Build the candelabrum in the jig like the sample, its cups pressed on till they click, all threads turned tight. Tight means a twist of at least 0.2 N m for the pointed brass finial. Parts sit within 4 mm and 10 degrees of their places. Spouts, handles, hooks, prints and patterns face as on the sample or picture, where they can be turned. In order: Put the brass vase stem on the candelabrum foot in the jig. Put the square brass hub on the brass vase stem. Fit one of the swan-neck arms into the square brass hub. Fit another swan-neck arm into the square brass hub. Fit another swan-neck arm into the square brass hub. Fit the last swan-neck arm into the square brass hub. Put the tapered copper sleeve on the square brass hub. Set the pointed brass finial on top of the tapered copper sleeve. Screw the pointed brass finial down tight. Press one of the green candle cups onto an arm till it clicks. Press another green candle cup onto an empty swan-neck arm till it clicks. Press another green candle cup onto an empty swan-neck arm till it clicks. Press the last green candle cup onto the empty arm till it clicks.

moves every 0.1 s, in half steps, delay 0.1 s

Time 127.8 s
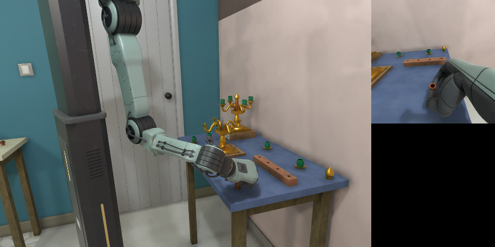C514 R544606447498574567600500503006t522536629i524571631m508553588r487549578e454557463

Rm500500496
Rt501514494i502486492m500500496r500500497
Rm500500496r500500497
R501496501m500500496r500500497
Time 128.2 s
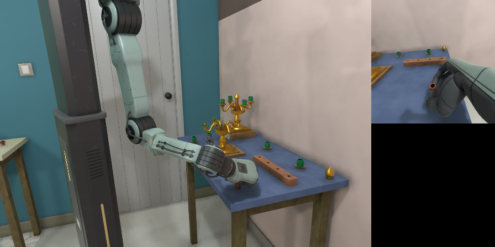C514 R544606447498574567600500503006t522537629i525571631m508552583r487549574e454557463

R501480504m500500496r500501497
R504458513499502501500
R511440533496508501500m500500497r500501497
R518430555494514500500
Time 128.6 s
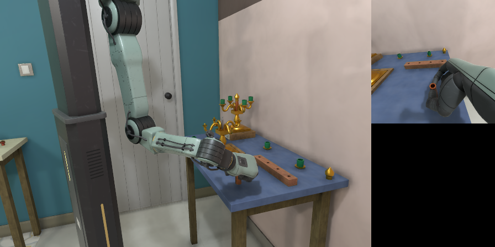C514 R545600449499575566600500502006t522537629i525571631m508552579r487550571e453558464

R520426572494518500500t503513494m500501498r500501498
R521428579494520500500
R521432582494522500500m500501498r499502499
R521436584497522500500
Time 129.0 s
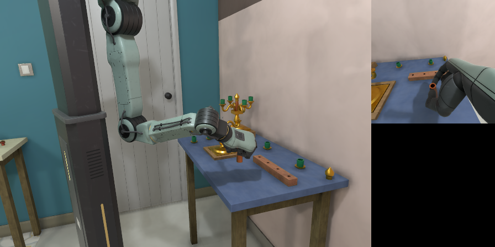C514 R550584465507579561599500487006t523537629i525571631m508553577r487551568e444558472

R518442581497522500500
R515446576497522500500
R511452571500522500500
R507456570500520500500
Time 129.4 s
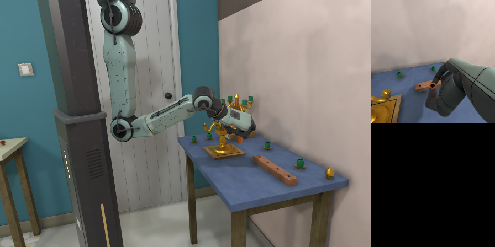C514 R554571482517581556596500471006t523537629i525571631m508554575r486552568e436558474

R504460567500518500500
R503462565501518499500
R499464564504520499500
R496466564504520499500
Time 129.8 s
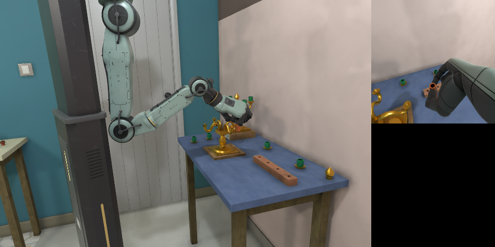C514 R555563497526581553590500457006t523537629i525571631m508554575r486552568e435558471

R494468565501518499500
R490472566501518499500
R489474565504518499500
R486474565504518499500
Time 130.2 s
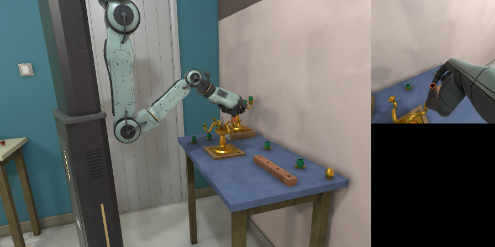C514 R554556511534580549582500443006t523537629i525571631m508554575r486552568e438558469

R480478564504518499500
R480480564504518499500
R477486567504520496500
R476490571504520496500
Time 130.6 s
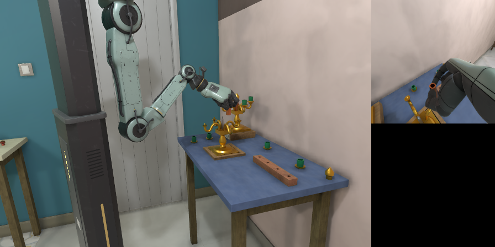C514 R550551525543577546573500432006t523537629i525571631m508554575r486552568e445558471

R474496570504518499500
R481510556504514499500
R487522539503510497500
R495520518501506499500
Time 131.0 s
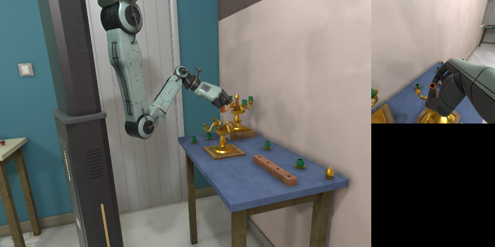C514 R545552539551575542563500422006t523537629i525571631m508554575r486552568e450558478

R498512504
R500506500
hold
hold
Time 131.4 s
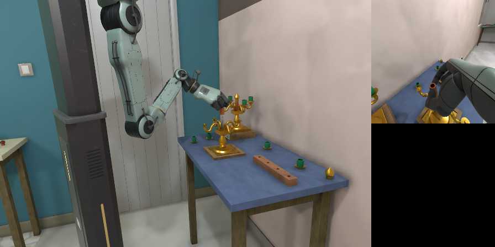C514 R545554540552575541562500421006t523537629i525571631m508554575r486552568e450558478

hold
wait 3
R500500497499500501500
R502504496
R502508496499502501500
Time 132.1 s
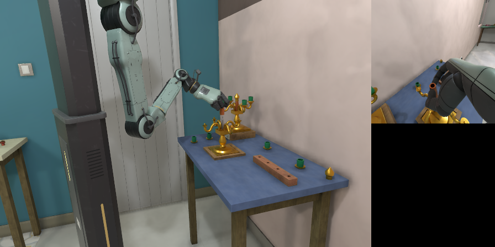C514 R545555540552575541562500421006t523537629i525571631m508554575r486552568e450558478

R503510497
R501508499
R500508500
R500510500
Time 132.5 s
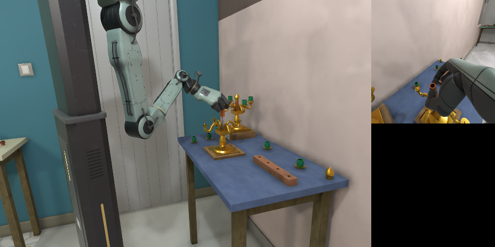C514 R545557539552576540561500421006t523537629i525571631m508554575r486552568e450558478

R500510500
R500508500
hold
hold
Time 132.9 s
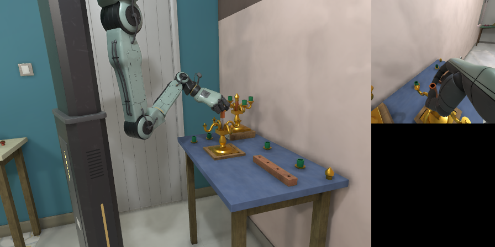C514 R545559540552576540561500421006t523537629i525571631m508554575r486552568e449558477

hold
R499522499
R499546499500498500500
R499558499
R499556499
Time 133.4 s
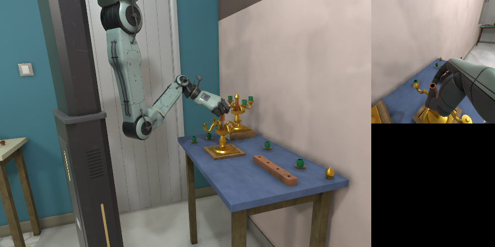C514 R545564539552576540561500421006t523537629i525571631m508554575r486552568e448558475

R499544499499500499500
R500528500
hold
hold
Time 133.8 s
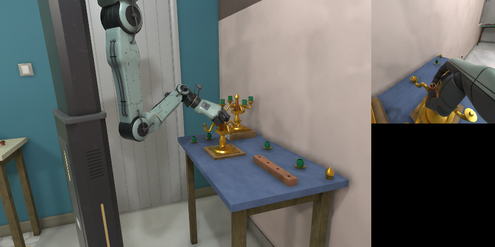C514 R545574539552575540562499421006t523537629i525571631m508554575r486552568e445558472

R499500499
hold
R500500500t501510496i501489494
Rt500503499i500496498
R500498500t500499500i501500500
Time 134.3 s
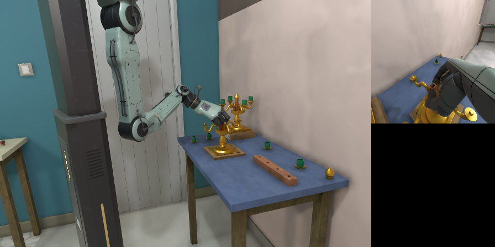C514 R545574539552575540562499421006t523537629i525571631m508554575r486552568e445558472

Ri501501500
Rt500499500
Rt500499500i500501500
Rt500496500i499503500
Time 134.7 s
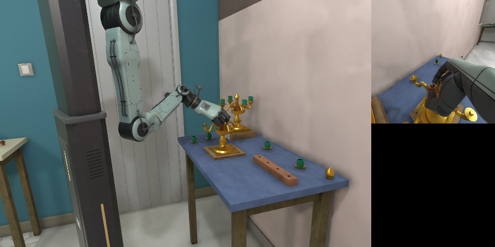C514 R545574539552575540562499421009t523535629i525572631m508554575r486552568e445558472

Rt500495500i499505500
Rt500498499i499505499m500499503r500499503
R499498499t500501499m500498508r500499506
R488484492t500499500i499504500m500498509r500499506
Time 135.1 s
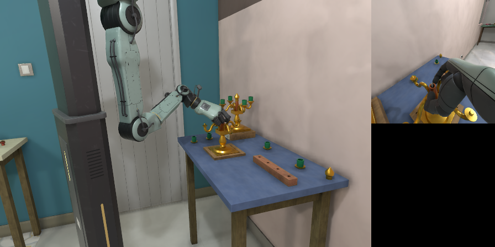C514 R545574539552575540562499421015t523531629i524577631m508553577r486551570e445558472

R481468485t500499500i499503500m500499508r501499506
R494452484497496506500t499500500m500501506r501498505
R516444488493494510500r500498505
R546456493488492514500m500501503r500499503
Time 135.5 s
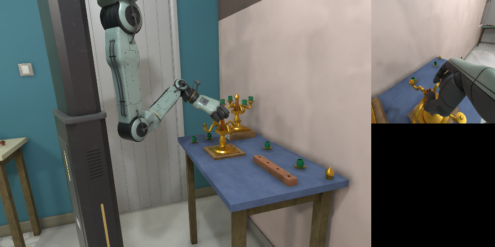C514 R543566536549577540563499423016t522531629i523581631m508552587r487549577e445558471

R565480497485490516500
R562502497488492514500
R545516496493494510500
R523512498496496504500
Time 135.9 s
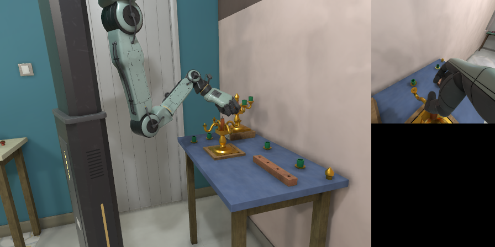C514 R555563535538586535568500427016t522532628i523581631m508552590r487549579e455557481

hold
R499500499
hold
hold
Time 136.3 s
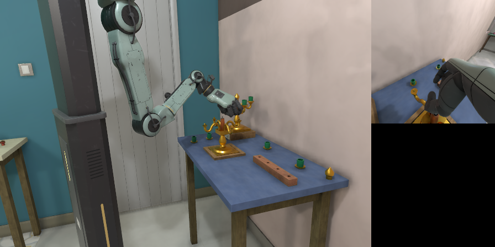C514 R557564535537586534569499428016t522532628i523581631m508552590r487549579e457557482

hold
Rt500499502i500502502m499500501
Rt501493510i499511512m499501513
Rt501477519i501527519m498512537
Rt501465517i504537514m499546554
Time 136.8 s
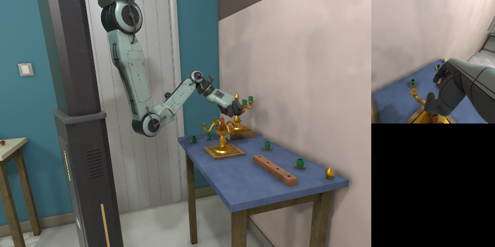C514 R557564535537586534569499428033t523522640i522595645m507554607r487549579e456557482

Rt500466508i507530505m501562544
Rt497479500i507515499m502552519
Ri504505499m502529502
Rt497496499m501515500
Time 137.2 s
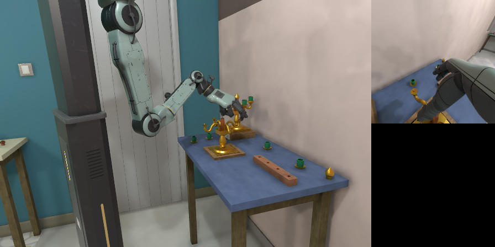C514 R557564535537586534569499428111t521489648i530624649m508615650r487549579e456557482

Rm500508500
hold
hold
R523502481497496503500t500504501i500493501m500496500
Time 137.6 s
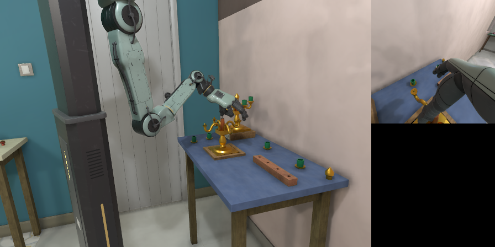C514 R557564535537586534569499428115t519487647i530626649m508625650r487549579e456557482

R547502459493492507500t500507501i500490501m500493500
R566502442490488509500t500510501i500488500m500490500
R578504434490486509500t500510500i500490500m500490500
R581506428490486509500t500510500i500490500m500489500
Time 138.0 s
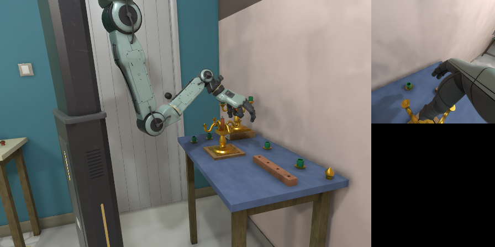C514 R568565525529590532574499433100t519496649i530613650m508616650r487549579e461556483

R579508427487484509500t500510500i500490500m500489500
R579510427487484509500t500510500i500489500m500489500
R579512427488486508500t500511500i500489500m500489500
R579516427487486507500t500511500i500495500m500490500
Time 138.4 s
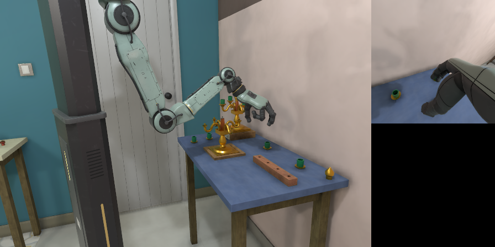C514 R587568507517595526583501444070t519510649i530598650m508601650r487549579e477553482

R577518427487486507500t500510500i500495500m500495500
R574520427487486507500t500503500i500496500m500495500
R574524427486484505500t500503500m500496500
R574528427487484504500t500501500i500499500m500499500
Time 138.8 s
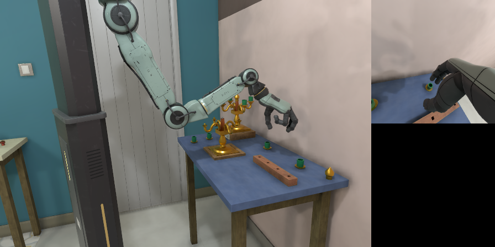C514 R602572493510598519588501453056t519518649i530593650m508594650r487549579e487549479

R571530427487484504500t501509499i500496499m500496499r500500498
R570530425487484504500t500501500i500499500m500499500r500499500
R568532426487484504500t500504500i500497500m500497500
R565536426487482504500t500497501i500502501m500501501r500500501
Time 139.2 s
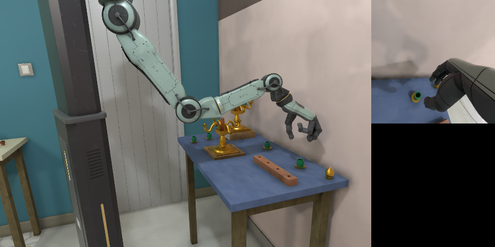C514 R618579476503599511593501464049t520523648i530590650m508591649r487548579e500542474

R564538428487482501500t500498500
R555542436489486500500
R546544447490488501500
R534544460494490500500
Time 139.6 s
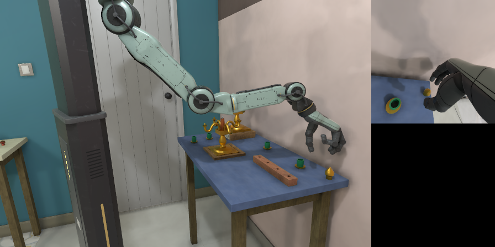C514 R632589459499600502597501477052t520521649i530592650m508591650r487548579e516530466

R521542475496494498500
R509534489496496498500
R504520499
R501510501
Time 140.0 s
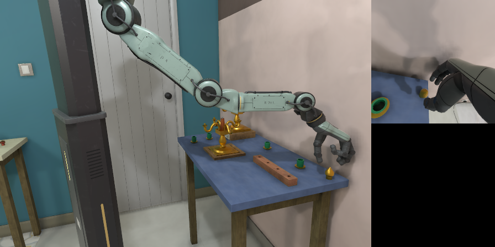C514 R635596455499600500598501481052t520520648i530592650m508591650r487548579e520525464

hold
hold
R499500501
hold
hold
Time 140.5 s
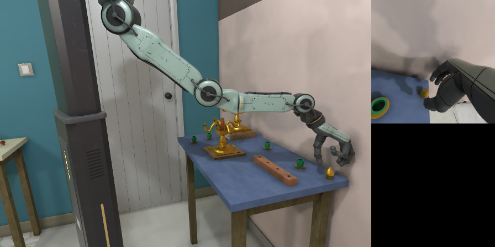C514 R635596455500600500598500481052t520520648i530592650m508591650r487548579e520525465

hold
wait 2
R500526500t500502500i500497500m500497500
R500550497501500499500t500505500i500494500m500495500
R500552497m500495500
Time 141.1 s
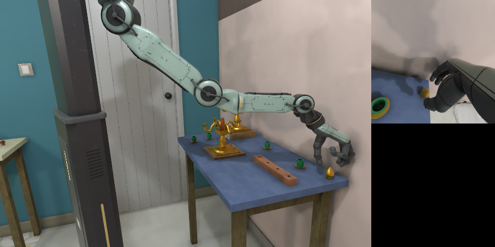C514 R635599455500600500598500481051t520521648i530591650m508591650r487548579e521525465

R501542499t500504500i500494500m500495500
R500524500t500504500i500494500m500495500
Ri500494500m500495500
R499500501t500504500i500494500m500494500
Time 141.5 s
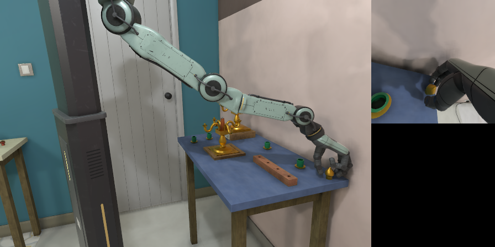C514 R635608455500600500598500481038t520526649i530583650m508584650r487548579e524520464

Rt500504500i500494500m500495500
Rt500504500i500493500m500494500
Rt500504500i500493500m500494500
Rt500499500i500498499m500494500
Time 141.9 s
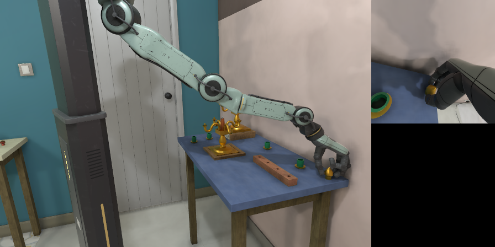C514 R635608455500600500598500481026t520530649i530575651m508576650r487548579e524521464

Rt500501500i500497499m500499500
Rt501510498i500494498m500497498r500500499
Rt501518496i499491498m500495497r500500496
Rm500494497
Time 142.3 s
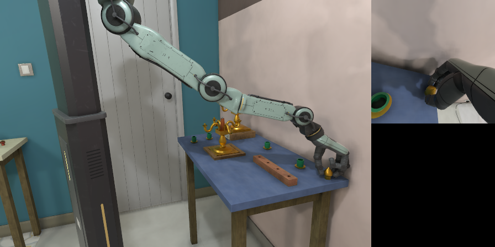C514 R635608455500600500598500481025t520530649i531573650m508574650r487548579e524521464

Ri498491497m500493497r500500496
R500496500t502517496r500500497
R496480504r500500497
R493462510500498500500i499491497r500501497
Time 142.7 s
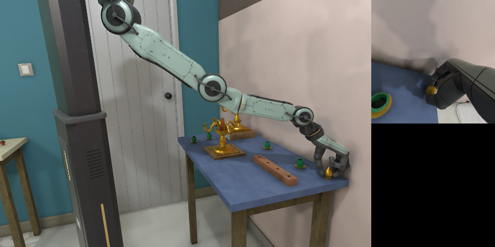C514 R635608455500600500598500481023t519531649i531573650m508574650r487549574e524521464

R481460520500492500500t503519495i499490497m499492497r500501497
R470462530500488500500t503521495i498489497m499491497r500501497
R465466535500486500500t503522494m499491496r500501497
R460466542500484500500
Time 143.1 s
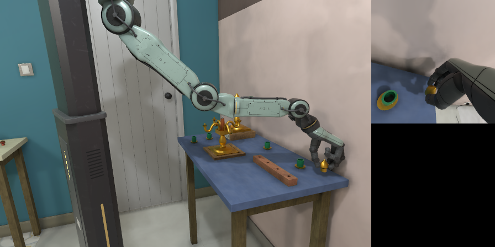C514 R630599460501600500599499487022t519532649i531573651m508574650r487550570e513533466

R450466552501480501500i498488496r500501498
R442464558501478501500
R435462565501476501500
R431460569501472501500
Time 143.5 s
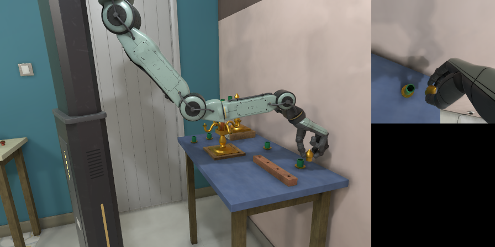C514 R618591472501600500600499502022t519532649i531573651m507574650r487551568e500542470

R429460571501472501500
R429462571501472501500
R429462571501472501500
R428460569501472501500
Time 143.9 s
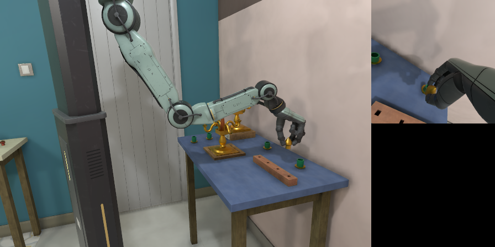C514 R604584485501600500598499521022t519532649i531573651m507574650r487551567e491547472

R428458569500474503500
R428458569500474503500
R426458568501474501500
R425458566501474501500
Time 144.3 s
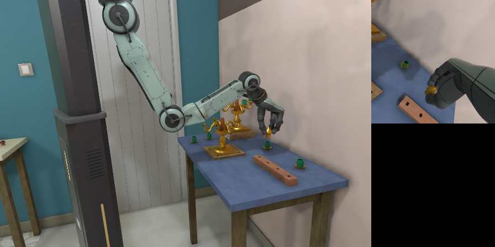C514 R588575500501600500592499540022t519532649i531573651m507574650r487551567e483551475

R425458566501474501500
R425458566503474503500
R427458565501474504500
R425462563500474503500
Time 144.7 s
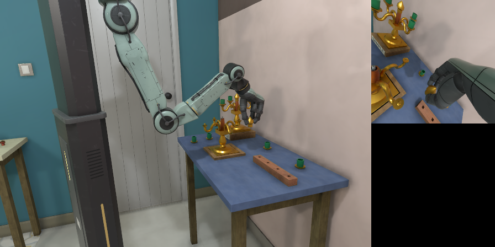C514 R571565514501600501582498557022t519532649i531573651m507574650r487551567e476553478

R424462565501474501500
R424464565501474501500
R427468565501474501500
R437478561501476501500t504521494r500501500
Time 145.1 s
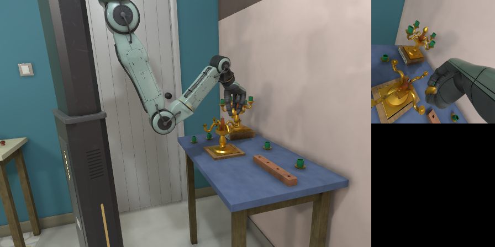C514 R554557528501600501570499572022t519532649i531573651m507574650r487551567e472554481

R458494552500482503500
R480506537500488503500
R495508521
R502508509501498501500
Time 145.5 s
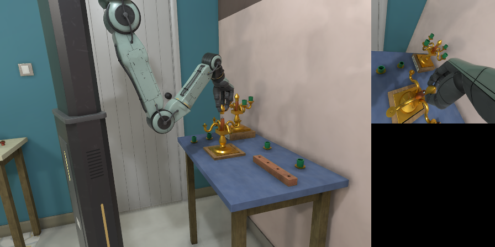C514 R544555539500600500559499581022t520532649i531573651m507573650r487552567e471554484

hold
hold
hold
hold
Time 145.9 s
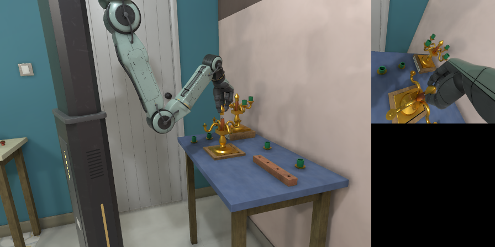C514 R544556540500600501558499581022t520532649i531573651m507573650r487552567e471554484

hold
R501500499501500501500
R504504499504498502500
R504506499
R504508499i497487495
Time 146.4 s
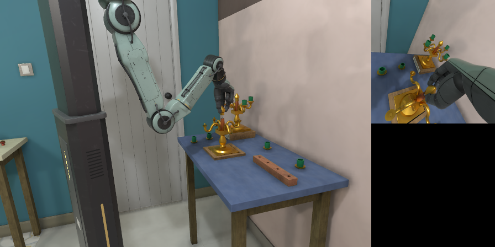C514 R544557540499600503558498582022t520532649i531573651m507573650r487552567e471554483

R504506502
R501506501
R500508500
R500510500
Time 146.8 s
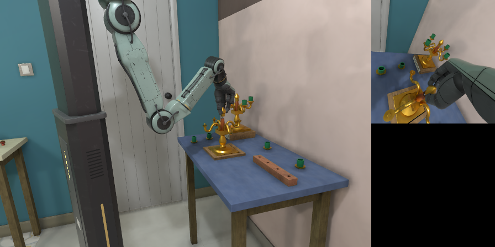C514 R545558540499600503558498582022t520532649i530573650m507573649r487552567e470554483

R500512500
R500500500500500500500
hold
hold
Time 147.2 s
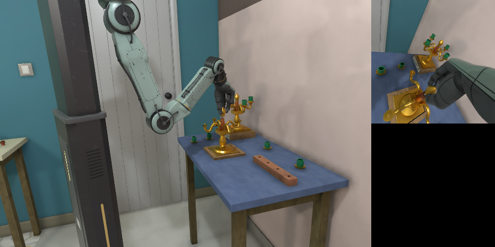C514 R545558540500600503558498582022t520532649i530573650m507573649r487552567e470554483

hold
Rt502522494i498487496m500492497
hold
R500500500499500501500
